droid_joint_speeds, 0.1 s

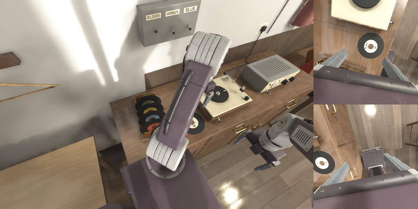R joints -37 39 88 0 52 37, 401 71 221, 0 0 -100, 0 -100 0, 110. L joints 36 33 98 0 49 -36, 380 422 231, 0 0 -100, 0 -100 0, 110. Torso joints 843. Camera -29 69 844, 24 53 -81, 91 -41 0

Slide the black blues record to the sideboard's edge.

[0.00, 0.02, 0.06, 0.00, -0.08, 0.00, 0.00, -0.01, 0.04, 0.05, 0.00, -0.09, 0.01, 0.00, -0.097]
